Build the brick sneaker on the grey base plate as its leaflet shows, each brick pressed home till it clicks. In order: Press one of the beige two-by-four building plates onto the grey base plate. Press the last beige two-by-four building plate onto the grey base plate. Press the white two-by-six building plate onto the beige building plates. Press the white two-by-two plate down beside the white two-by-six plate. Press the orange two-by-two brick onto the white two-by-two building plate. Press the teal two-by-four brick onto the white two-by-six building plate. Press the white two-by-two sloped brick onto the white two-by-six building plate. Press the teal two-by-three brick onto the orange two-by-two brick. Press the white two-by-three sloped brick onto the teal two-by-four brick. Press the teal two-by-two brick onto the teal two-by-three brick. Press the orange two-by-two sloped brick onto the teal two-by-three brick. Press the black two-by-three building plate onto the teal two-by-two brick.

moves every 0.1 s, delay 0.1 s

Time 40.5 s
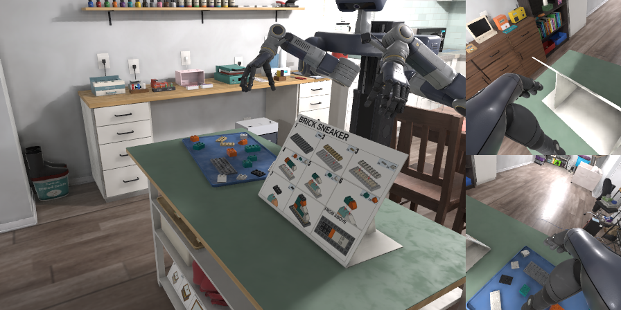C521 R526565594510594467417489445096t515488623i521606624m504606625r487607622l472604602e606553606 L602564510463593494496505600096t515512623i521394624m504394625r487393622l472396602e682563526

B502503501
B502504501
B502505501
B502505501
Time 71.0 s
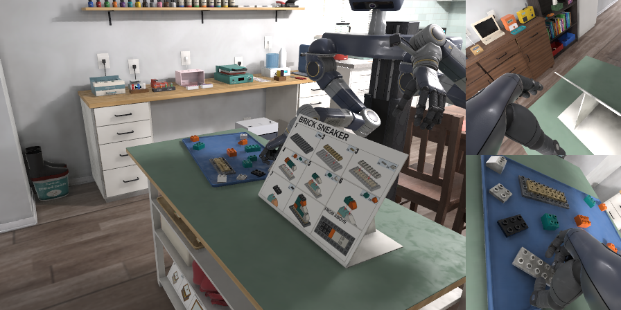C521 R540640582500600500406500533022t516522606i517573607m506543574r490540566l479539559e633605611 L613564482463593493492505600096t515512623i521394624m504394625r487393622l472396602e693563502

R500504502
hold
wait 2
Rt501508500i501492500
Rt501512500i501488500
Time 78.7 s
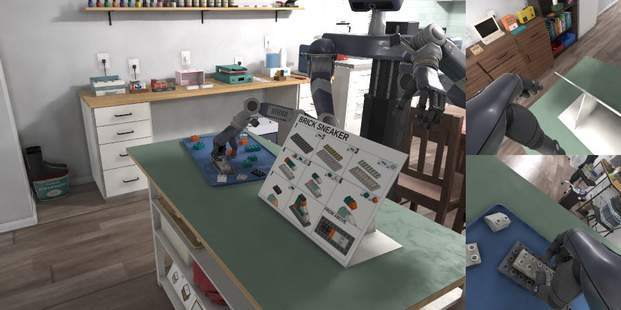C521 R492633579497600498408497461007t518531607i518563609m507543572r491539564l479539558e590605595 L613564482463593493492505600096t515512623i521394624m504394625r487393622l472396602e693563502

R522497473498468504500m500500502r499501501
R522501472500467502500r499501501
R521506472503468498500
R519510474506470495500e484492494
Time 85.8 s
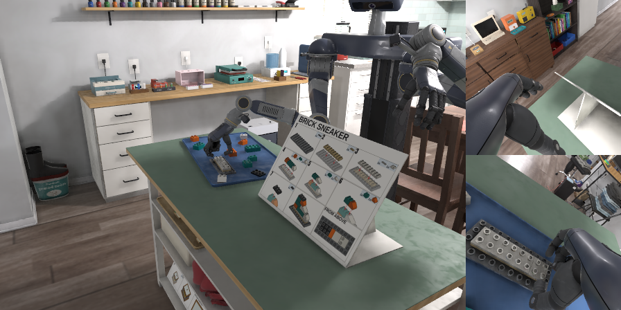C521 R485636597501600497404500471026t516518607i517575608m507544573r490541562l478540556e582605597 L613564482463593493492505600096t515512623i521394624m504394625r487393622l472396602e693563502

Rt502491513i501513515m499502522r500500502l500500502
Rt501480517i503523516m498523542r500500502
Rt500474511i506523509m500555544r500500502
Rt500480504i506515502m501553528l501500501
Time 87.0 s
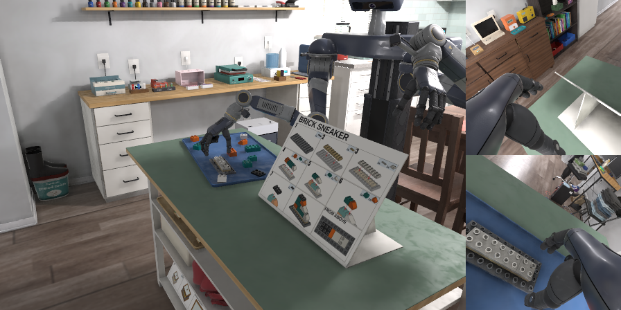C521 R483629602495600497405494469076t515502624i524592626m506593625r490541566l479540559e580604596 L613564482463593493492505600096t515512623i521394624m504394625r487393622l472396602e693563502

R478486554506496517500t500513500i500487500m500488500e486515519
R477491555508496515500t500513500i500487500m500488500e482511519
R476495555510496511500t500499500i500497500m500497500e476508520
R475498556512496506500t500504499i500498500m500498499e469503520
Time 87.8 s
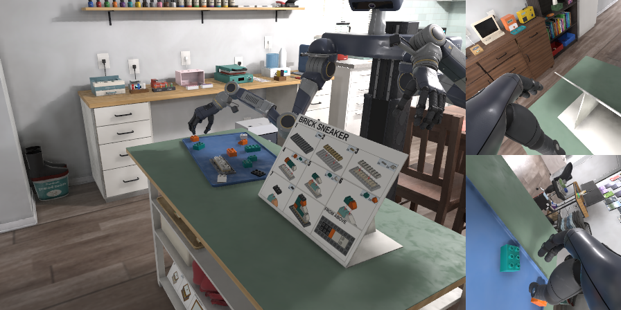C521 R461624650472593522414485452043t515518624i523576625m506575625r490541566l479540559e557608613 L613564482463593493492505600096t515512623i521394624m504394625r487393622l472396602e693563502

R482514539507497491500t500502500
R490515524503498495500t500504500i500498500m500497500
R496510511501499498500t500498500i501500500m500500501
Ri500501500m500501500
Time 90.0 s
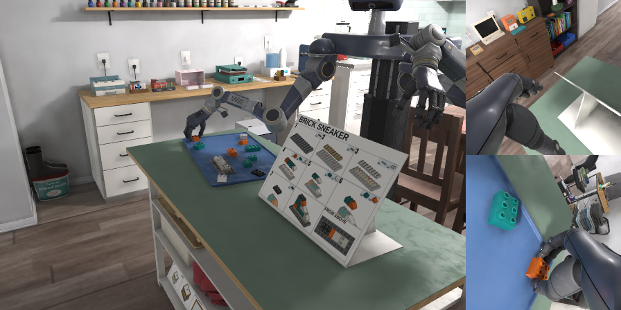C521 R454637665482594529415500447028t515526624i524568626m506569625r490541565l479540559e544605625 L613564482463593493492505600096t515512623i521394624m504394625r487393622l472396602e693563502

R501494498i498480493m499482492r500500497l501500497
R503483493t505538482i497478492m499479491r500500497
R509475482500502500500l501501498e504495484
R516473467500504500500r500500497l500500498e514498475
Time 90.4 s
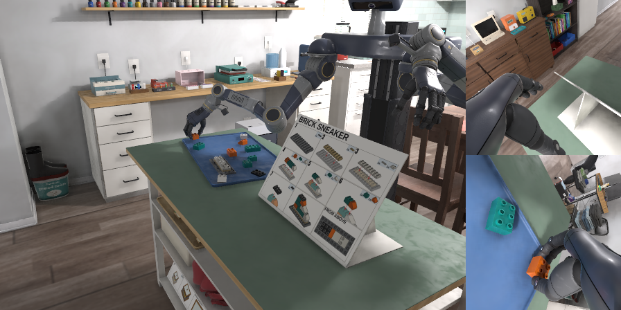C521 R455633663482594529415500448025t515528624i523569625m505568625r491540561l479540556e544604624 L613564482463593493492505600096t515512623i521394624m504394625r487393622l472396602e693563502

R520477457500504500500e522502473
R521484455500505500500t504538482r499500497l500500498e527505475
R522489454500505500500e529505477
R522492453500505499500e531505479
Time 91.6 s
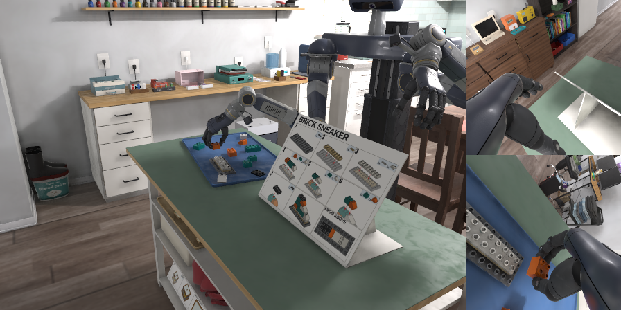C521 R483625601488594533405500467025t513528624i525567625m508568625r490542556l478542551e580610601 L613564482463593493492505600096t515512623i521394624m504394625r487393622l472396602e693563502

R506512488
R502507497500500499500
hold
R500499501t507538482
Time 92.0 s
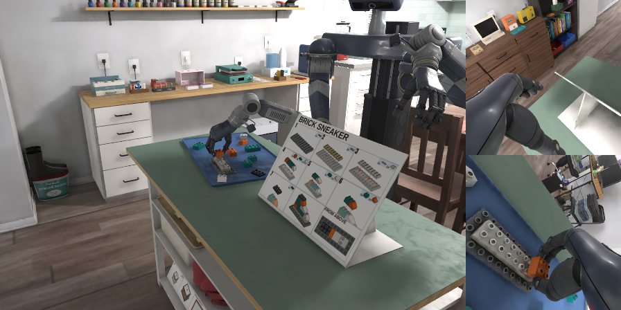C521 R485630596490594533405500469025t513528624i525567625m508569625r490543556l478542551e585611602 L613564482463593493492505600096t515512623i521394624m504394625r487393622l472396602e693563502

hold
R500500501499502501500
R500502502498506503500
R501503502498506504500
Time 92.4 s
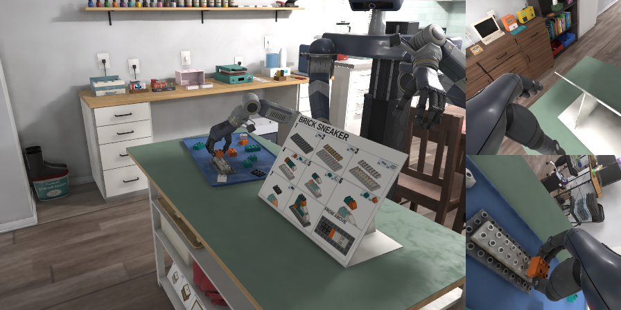C521 R485630596489594532404499472025t514528624i525567625m508568625r490543556l478542551e585611602 L613564482463593493492505600096t515512623i521394624m504394625r487393622l472396602e693563502

R501503502499503502500
R500502502
hold
R500500501
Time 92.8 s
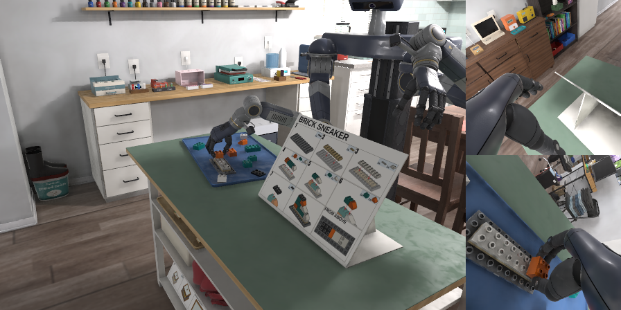C521 R485631596488594532403496476025t514528624i525567625m508568625r490543556l478542551e586612603 L613564482463593493492505600096t515512623i521394624m504394625r487393622l472396602e693563502

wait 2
R500500501500499500500t507539482i496480493
R500501502500498499500
R500502502
R500503501
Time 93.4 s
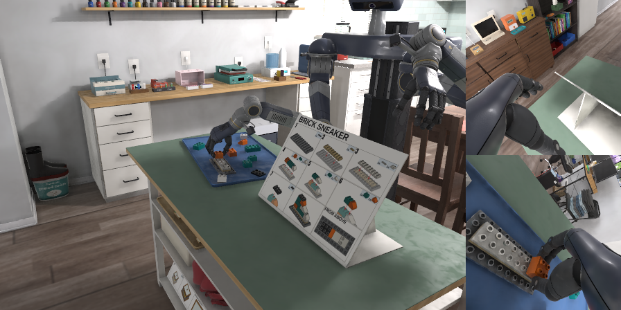C521 R485631596488594532403497474025t515528624i523568625m507568625r490543556l478542551e586612603 L613564482463593493492505600096t515512623i521394624m504394625r487393622l472396602e693563502

R501505501
R501508502
R501510502
R502512502
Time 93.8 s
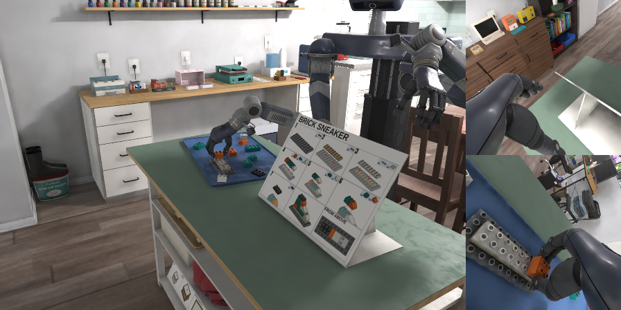C521 R485632596488594531404496474025t515528624i523568625m507568625r490543556l478542551e586613603 L614564482463593493492505600096t515512623i521394624m504394625r487393622l472396602e693563502

hold
R501512503t506538482m498480492
hold
hold
R500505503
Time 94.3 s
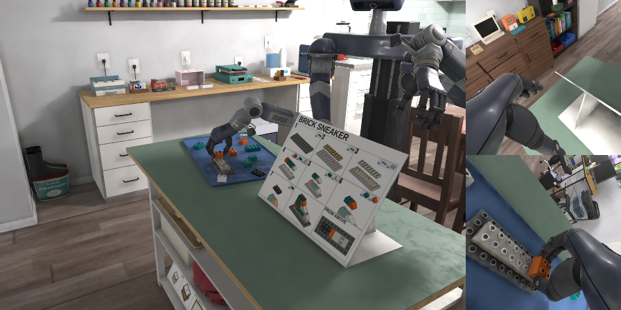C521 R486632595487594531404495474025t513529624i522568625m505569625r490543556l478542551e586613604 L614564482463593493492505600096t515512623i521394624m504394625r487393622l472396602e693563502

R499499503
R499498503
R500498502
hold
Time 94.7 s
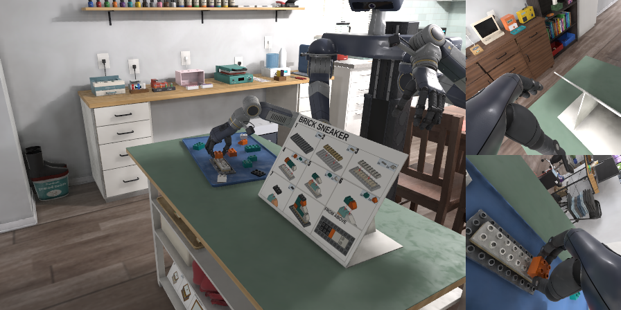C521 R485632596489594532403497474025t514528624i522568625m505569625r490543556l478542551e585612603 L613564482463593493492505600096t515512623i521394624m504394625r487393622l472396602e693563502

R501498501
hold
hold
R500500501499497500500
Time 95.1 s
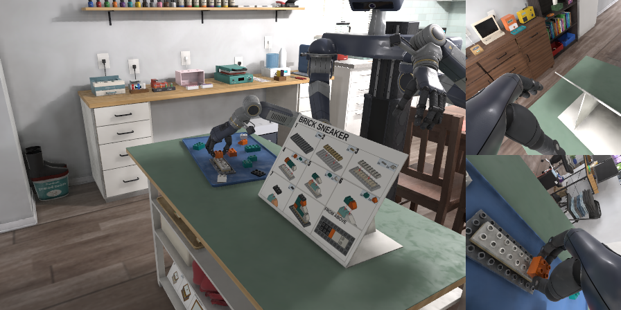C521 R485631596489594532403497474025t514528624i522568625m505568625r490543556l478542551e586612603 L613564482463593493492505600096t515512623i521394624m504394625r487393622l472396602e693563502

R501500501499494499500
R501500502
R500501502
R500502501t504538482i499479493
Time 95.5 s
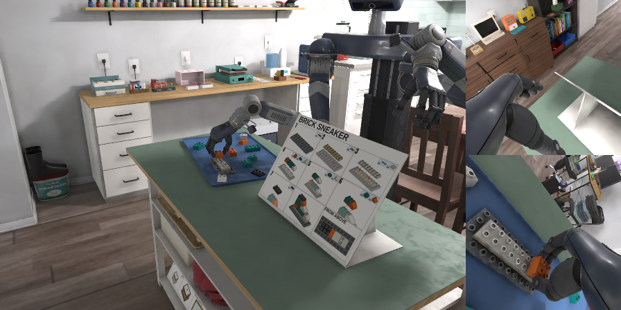C521 R485631596488594530405498469025t514528624i522568625m505568625r490543556l478542551e585613604 L613564482463593493492505600096t515512623i521394624m504394625r487393622l472396602e693563502

R501504501
R501505501500499500500
R501507502
R501509502
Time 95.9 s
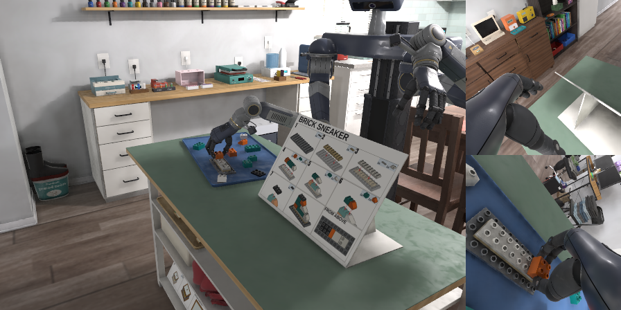C521 R485632596487594530405497468025t513528624i523568625m505569625r490543556l478542551e586613604 L613564482463593493492505600096t515512623i521394624m504394625r487393622l472396602e693563502

R501511502500500499500
R501510502
hold
hold
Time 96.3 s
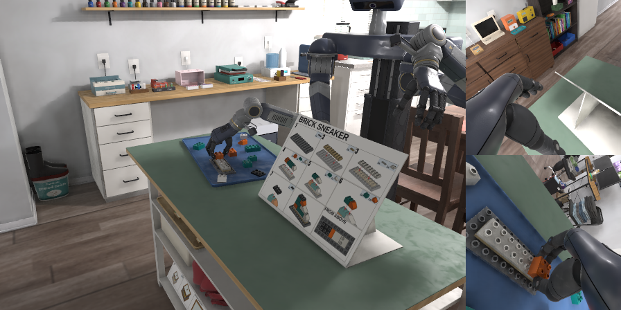C521 R486633596486594530405496469025t513528624i523568625m505569625r490543556l478542551e586614605 L614564482463593493492505600096t515512623i521394624m504394625r487393622l472396602e693563502

R500505502t502521493i499489497m500490496e501498497
R500501502t501500500i500500501m500499500
R500499502t500499500i500502500m500501500
R501495502t500498500i500503500m500503500
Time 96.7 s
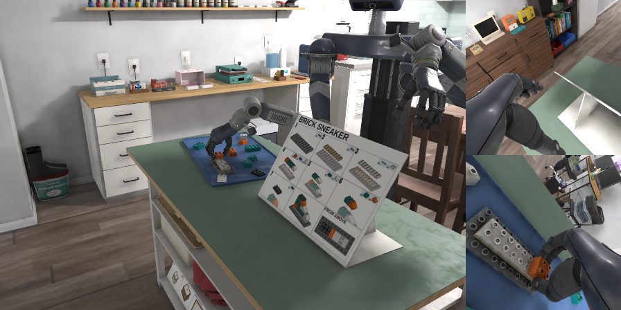C521 R485633596487594530405497469028t513526624i523569626m505569625r490543556l478542551e586613604 L613564482463593493492504600096t515512623i521394624m504394625r487393622l472396602e693563502

R503484504500502500500t500498500i500504500m500504500
R506473506500505500500t500493500i500505500m500506500r500499502l500499501
R512468513499515500500t501494500i500503500m501503500r500498506l501498505
R519468520499526499500i500500499m501500500r500499505l500499504
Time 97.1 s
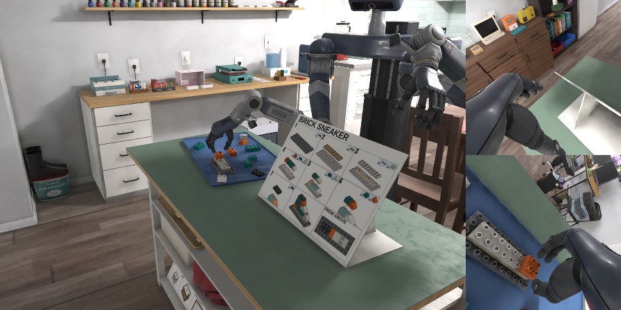C521 R487625598490595531403497475038t513522624i523574626m505575625r490542557l478541551e585611602 L613564482463593493492505600096t515512623i521394624m504394625r487393622l472396602e693563502

R523474524500531499500t501499500r500499503l501498504
R524483527500533499500r500500502l500499504
R524490527499534500500r500500502l501499504e503491492
R524494527499533500500r500500502l500500503e502492493
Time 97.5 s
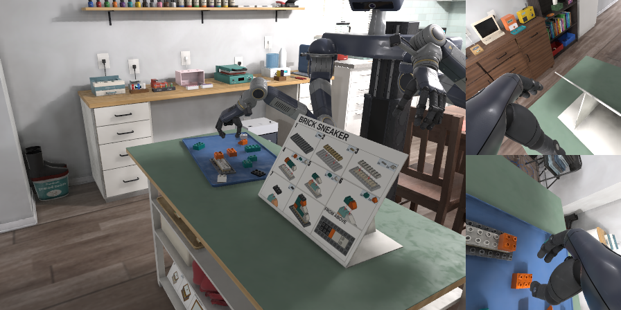C521 R498615608505595531402498522039t514519624i523573625m506574625r490541562l478539557e586607597 L613564482463593493492505600096t515512623i521394624m504394625r487393622l472396602e693563502

R524499527500533499500r500500502
R525504528500534499500r500500502
R525508528499534500500r500500502e501494495
R524513528499534500500e506486488
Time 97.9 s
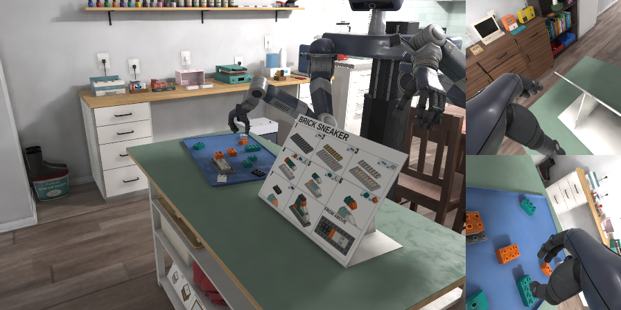C521 R509615619519596523425499566039t514519624i523573625m506574625r490541564l478539559e587605595 L613564482463593493492505600096t515512623i521394624m504394625r487393622l472396602e693563502

R524522526500533499500r500500501e506486488
R522530524500530499500e505490491
R514531517500519500500e505497497
R506525508500508500500
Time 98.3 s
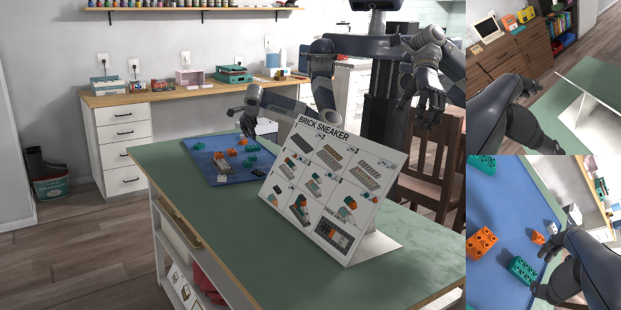C521 R520626629527596511463500593039t514519624i523573625m506574625r490541566l478539559e590600591 L613564482463593493492505600096t515512623i521394624m504394625r487393622l472396602e693563502

R502514504
R501505502
hold
hold
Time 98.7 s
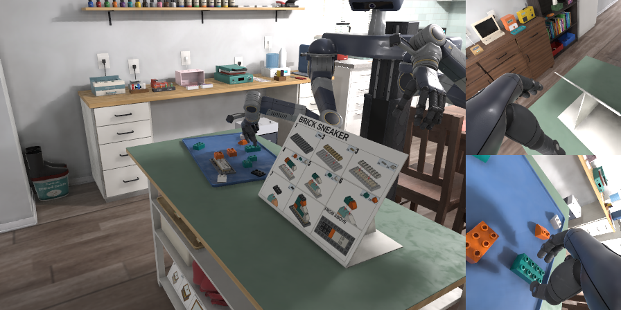C521 R520631630527596510466500594039t514519624i523573625m506574625r490541566l478539559e591601592 L613564482463593493492505600096t515512623i521394624m504394625r487393622l472396602e693563502

R500506501
R500513501
R500515501
R500511502
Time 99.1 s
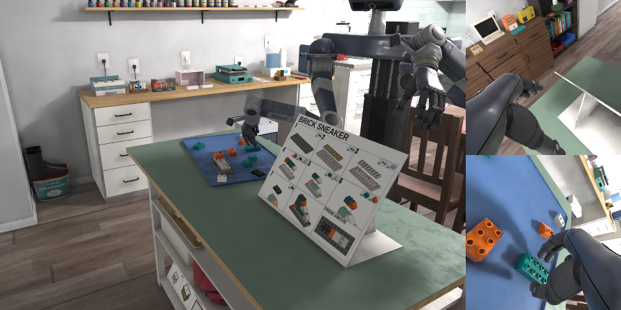C521 R520635630527596510466500594039t514519624i523573625m506574625r490541566l478539559e592602593 L613564482463593493492505600096t515512623i521394624m504394625r487393622l472396602e693563502

R501506501
hold
R500500501
hold
Rt501503500i500497500m500496500
Rt501511500i500489500m500488500
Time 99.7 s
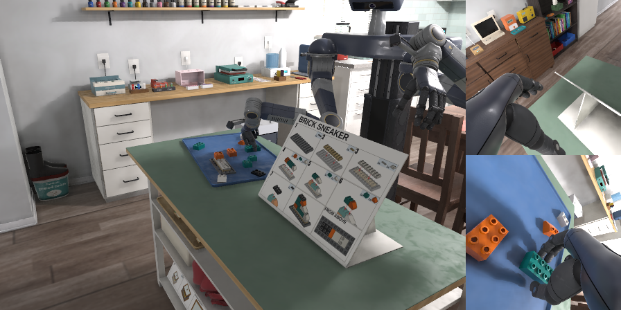C521 R520637630527596510466500594039t514519624i523573625m506574625r490541566l478539559e592604594 L613564482463593493492505600096t515512623i521394624m504394625r487393622l472396602e693563502

hold
Rt500509500i500496500m500495500
Rt501507498m500497498
Rt502524493i499491497m499490495r500500498l501500498
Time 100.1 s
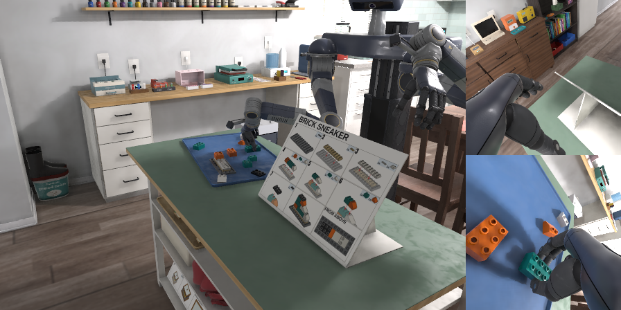C521 R520637630527596510466500594028t515524625i524567626m506566626r490541566l478539559e592604594 L613564482463593493492505600096t515512623i521394624m504394625r487393622l472396602e693563502

Rt504537484i498483494m499482491r500500497
Rt505539483i497481493m499480491l501500497
R500498501t505540482i497479492m499478490r500500497
R497486497500497500500r500500497l501500498
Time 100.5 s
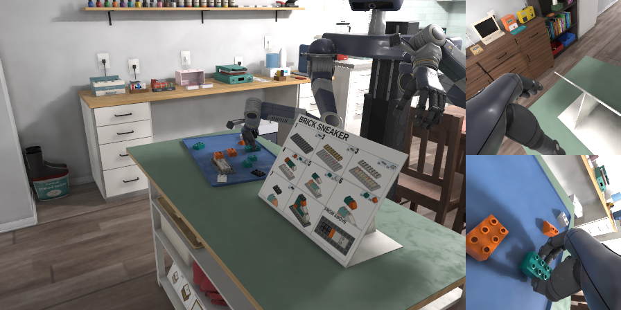C521 R520637630527596510466500594025t515527624i524567625m506567625r490541563l479539557e592604594 L613564482463593493492505600096t515512623i521394624m504394625r487393622l472396602e693563502

R493474491500492500500l500500498
R486470479499480500500r500500497l500500498e501488491
R479472468499469500500e505489492
R477478463500465500500r499501497l500501498e506493495
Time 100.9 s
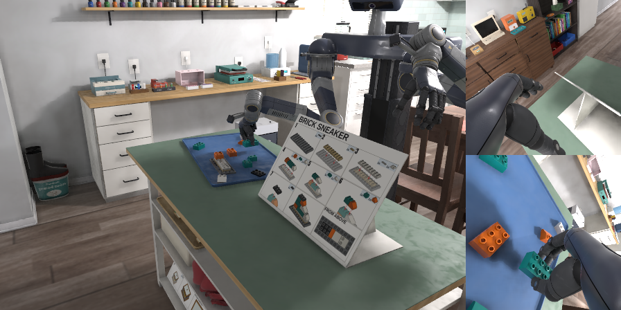C521 R517628625526596514452500588025t515526624i523567625m506566625r491540560l479539554e592600591 L613564482463593493492505600096t515512623i521394624m504394625r487393622l472396602e693563502

R477486464500464500500e506497497
R476492464500464501500e504499499
R475495462499463501500r500501499l500501499e502499499
R476498463499463500500e499499499
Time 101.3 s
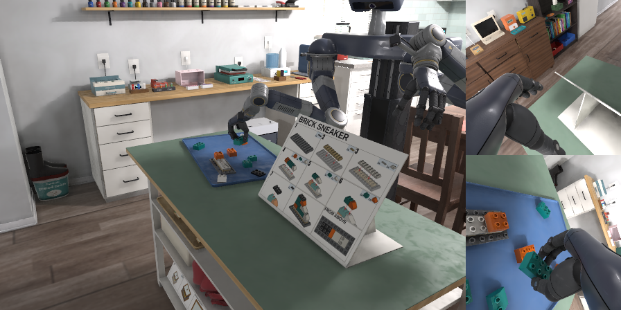C521 R506621609515596526413500550025t515526624i523567625m506566625r490541557l479540552e594598590 L613564482463593493492505600096t515512623i521394624m504394625r487393622l472396602e693563502

R476501464499464500500e497500500
R476505465499464501500m499479491r500501499l500501499e494501501
R478509467499466501500e492502502
R484514476499474500500e493504503
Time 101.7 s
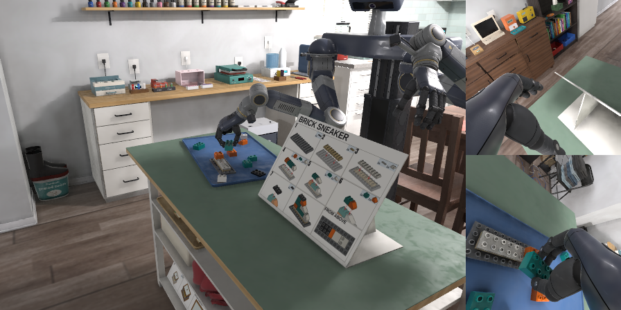C521 R494621592499596529400500496025t515526624i523567625m505566625r490542557l478541552e593598589 L613564482463593493492505600096t515512623i521394624m504394625r487393622l472396602e693563502

R490515487499484500500e495505504
R495510495499493501500e498504503
R499504499
R501501501499500500500
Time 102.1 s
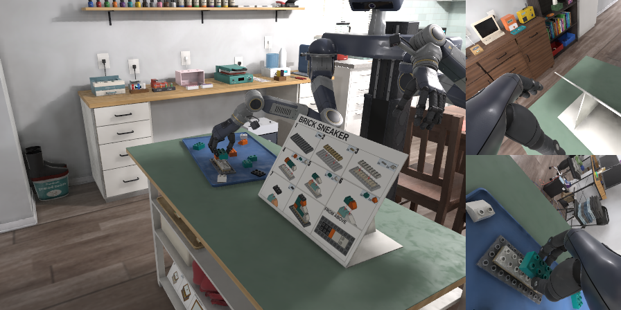C521 R489626584491596528405500469025t515526624i523567625m504566625r490543556l478542551e590599590 L613564482463593493492505600096t515512623i521394624m504394625r487393622l472396602e693563502

Rt503540482
R500500502
R500502503500497499500
R500504503500495498500
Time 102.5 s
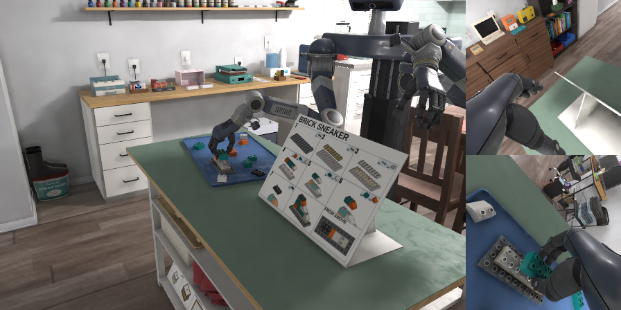C521 R489626584491596527405500469025t515526624i523567625m504566625r490543556l478542551e591599590 L613564482463593493492505600096t515512623i521394624m504394625r487393622l472396602e693563502

R500506503
R500507503499499499500
R500506502
R500505502
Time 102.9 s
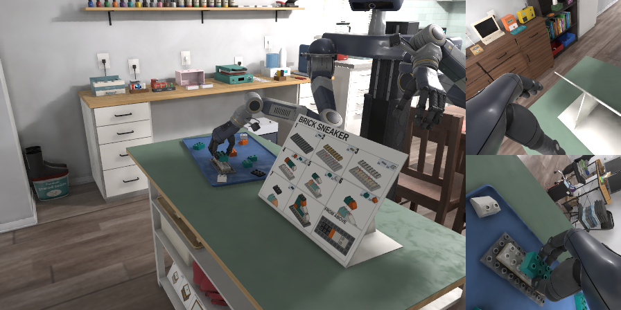C521 R489629585492596527406502465025t514526624i523567625m504566625r490543556l478542551e590600591 L613564482463593493492505600096t515512623i521394624m504394625r487393622l472396602e693563502

R500503502
R500502502
hold
hold
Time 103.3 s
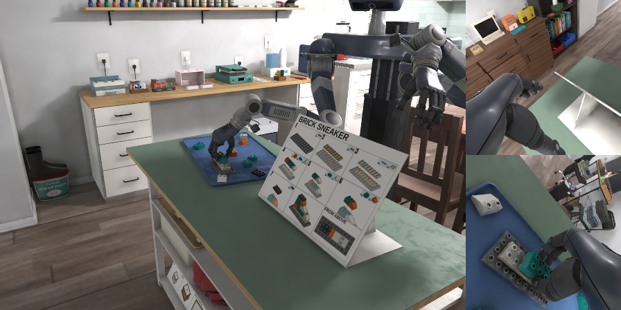C521 R489631585492596526407502464025t514526624i523567625m504566625r490543556l478542551e590601592 L613564482463593493492505600096t515512623i521394624m504394625r487393622l472396602e693563502

hold
R501500501500501501500
R501500501501502502500
hold
R500501501500500500500
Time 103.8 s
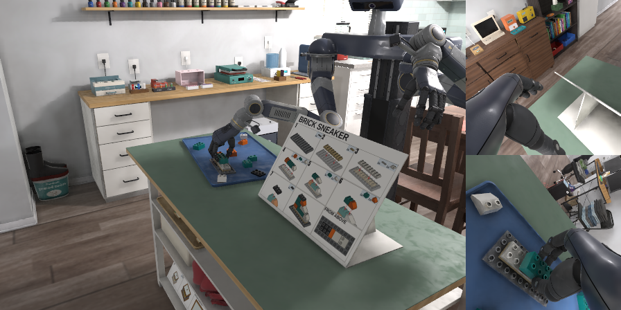C521 R489631585491596527406501466025t514526624i523567625m504566625r490543556l478542551e591602592 L613564482463593493492505600096t515512623i521394624m504394625r487393622l472396602e693563502

R500503501
R500505502
R501508502
R501511502
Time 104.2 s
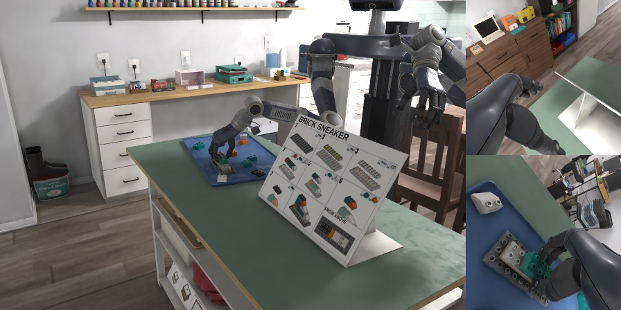C521 R489631585490596528406500466025t514526624i523566625m504566625r490543556l478542551e591602593 L613564482463593493492505600096t515512623i521394624m504394625r487393622l472396602e693563502

R501515502
R502518502
R502517503t506540482i498480493
hold
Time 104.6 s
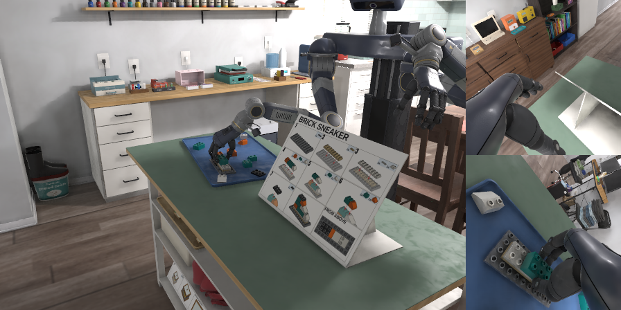C521 R489633585489596527406499466025t513526624i523566625m504566625r490543556l478542551e591603593 L614564482463593493492505600096t515512623i521394624m504394625r487393622l472396602e693563502

hold
R500509502t503521493i499489497m501489496
R499502502t500501500i501500500m500499500
R500500502t500499500i500502500m500501500
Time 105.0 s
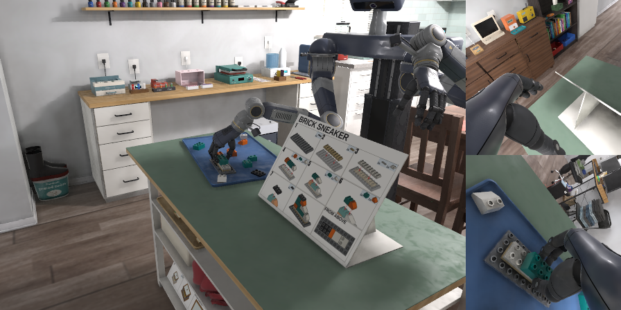C521 R489633585490596527406500466026t513525624i522566625m504566625r490543556l478542551e591603593 L613564482463593493492505600096t515512623i521394624m504394625r487393622l472396602e693563502

R501496502t500499500i500503500m499503500
R501485499499501500500t500498500i500504500m499504500e500491493
R501474494496502501500t500494500i500506500m500507500r500499502l500499501e500485489
R502470480490507503500t501495500i501505500m502505500r500497503l500500503
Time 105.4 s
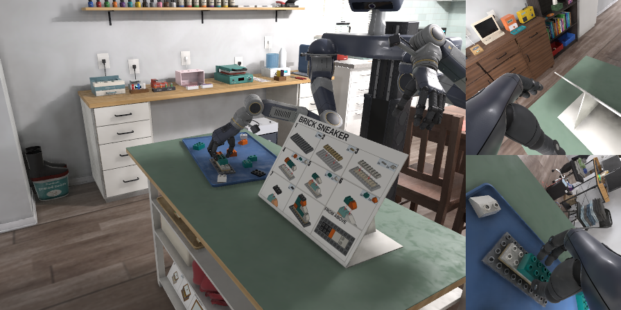C521 R489628584491596526406500467033t513522624i523570625m503570625r490543556l478542551e591601592 L613564482463593493492505600096t515512623i521394624m504394625r487393622l472396602e693563502

R502472465485512505500t501498500i501502500r500498506l500499503
R501483456484515502500m502500500r500499504l501498506
R501496453485516498500t501501500r500500503
R500513455490516495500m501500500r500500502l500500503
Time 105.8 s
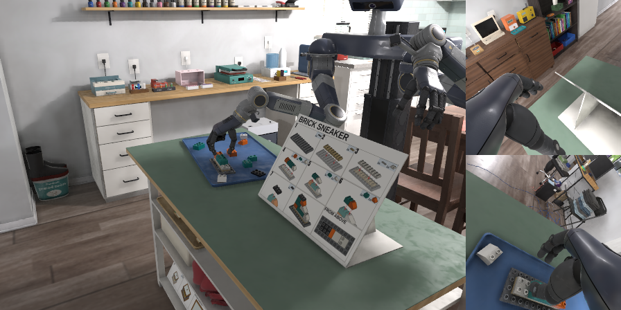C521 R489619567491599507401492486040t514519624i524574625m505574625r490540562l478540556e592594587 L613564482463593493492505600096t515512623i521394624m504394625r487393622l472396602e693563502

R499525461494514493500r500500502l500500502
R499527476497509495500r500500502
R500523490498504497500r500500502e494500501
R501513498r500500502
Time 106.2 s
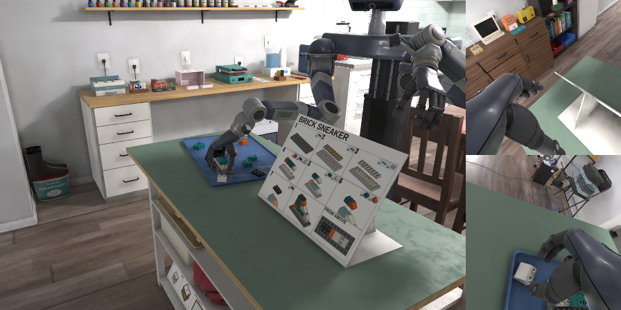C521 R489629552500600501400499504039t515519624i524574625m506574625r490540564l478539559e586590585 L613564482463593493492504600096t515512623i521394624m504394625r487393622l472396602e693563502

R501503501
hold
hold
R500507500
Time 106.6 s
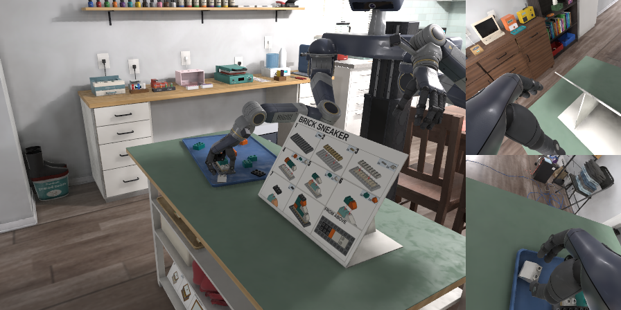C521 R490632551500600500400500504039t515519624i524574625m506574625r490540566l478539559e586590585 L613564482463593493492505600096t515512623i521394624m504394625r487393622l472396602e693563502

R501513500
R501514501
R501511501
R500506502
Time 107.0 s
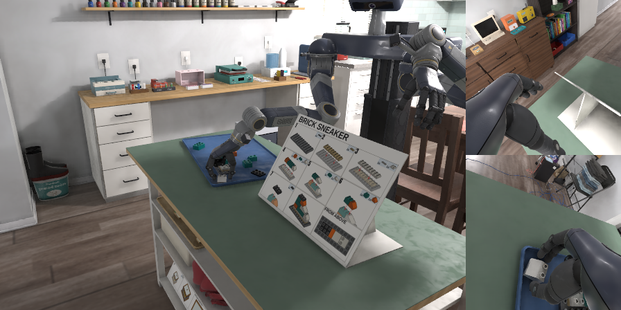C521 R490637551500600500400500504039t515519624i524574625m506574625r490540566l478539559e586592586 L613564482463593493492505600096t515512623i521394624m504394625r487393622l472396602e693563502

hold
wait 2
Rt500508500i500493501m500491500
Rt500512500i500489501m500488500
Rt500508500i500492500m500493500
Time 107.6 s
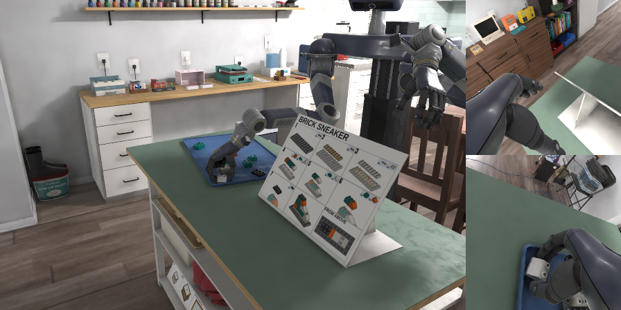C521 R490638551500600500400500504036t515521624i524572625m506572626r490540566l478539559e586593587 L613564482463593493492505600096t515512623i521394624m504394625r487393622l472396602e693563502

Rt501511497i499496498m500496497r500500499
Rt503528490i498490496m500489494r500500497l501500498
Rt505540482i497483493m499482491
R500494502i498481493r500500497l501501497
